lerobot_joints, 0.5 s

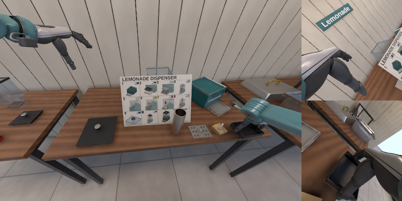R joints 87 58 -92 86 44 -87 110, 563 -481 54, 2 -5 -100, 27 -96 5, 96, tips 16 -19 119, 21 113 120, 4 112 123. L joints 123 75 -84 106 81 -53 23, 584 342 404, 45 -12 -89, -86 22 -46, 96, tips 15 12 123, 21 -106 124, 4 -106 125. Torso joints 227. Base. Head 6 40. Camera 186 9 530, 76 9 -65, 11 -99 0
{"right_j1.pos": 86.6, "right_j2.pos": 57.9, "right_j3.pos": -91.6, "right_j4.pos": 85.9, "right_j5.pos": 44.3, "right_j6.pos": -87.2, "right_j7.pos": 109.8, "right_grip.pos": 100, "right_thumb_x.pos": 15.7, "right_thumb_y.pos": -19.1, "right_thumb_z.pos": 118.9, "right_index_x.pos": 21.3, "right_index_y.pos": 113.3, "right_index_z.pos": 119.9, "right_middle_x.pos": 3.9, "right_middle_y.pos": 111.5, "right_middle_z.pos": 123.0, "left_j1.pos": 123.1, "left_j2.pos": 74.6, "left_j3.pos": -83.8, "left_j4.pos": 106.2, "left_j5.pos": 81.1, "left_j6.pos": -53.3, "left_j7.pos": 23.2, "left_grip.pos": 100, "left_thumb_x.pos": 15.2, "left_thumb_y.pos": 12.0, "left_thumb_z.pos": 123.1, "left_index_x.pos": 21.2, "left_index_y.pos": -105.7, "left_index_z.pos": 124.2, "left_middle_x.pos": 4.1, "left_middle_y.pos": -106.2, "left_middle_z.pos": 125.3, "t1.pos": 227.4, "forward.pos": 0.0, "left.pos": 0.0, "turn_left.pos": 0.0, "pan.pos": 6.4, "tilt.pos": 40.4}

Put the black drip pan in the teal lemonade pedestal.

{"right_j1.pos": 84.8, "right_j2.pos": 62.9, "right_j3.pos": -91.3, "right_j4.pos": 95.4, "right_j5.pos": 43.4, "right_j6.pos": -89.6, "right_j7.pos": 113.7, "right_grip.pos": 100, "right_thumb_x.pos": 13.6, "right_thumb_y.pos": -15.1, "right_thumb_z.pos": 119.9, "right_index_x.pos": 21.4, "right_index_y.pos": 105.3, "right_index_z.pos": 122.0, "right_middle_x.pos": 4.0, "right_middle_y.pos": 103.7, "right_middle_z.pos": 124.5, "left_j1.pos": 123.2, "left_j2.pos": 74.6, "left_j3.pos": -83.8, "left_j4.pos": 106.3, "left_j5.pos": 81.0, "left_j6.pos": -53.4, "left_j7.pos": 23.2, "left_grip.pos": 100, "left_thumb_x.pos": 15.2, "left_thumb_y.pos": 12.0, "left_thumb_z.pos": 123.1, "left_index_x.pos": 21.2, "left_index_y.pos": -105.7, "left_index_z.pos": 124.2, "left_middle_x.pos": 4.1, "left_middle_y.pos": -106.2, "left_middle_z.pos": 125.3, "t1.pos": 227.4, "forward.pos": 0.0, "left.pos": 0.0, "turn_left.pos": 0.0, "pan.pos": 6.4, "tilt.pos": 40.4}
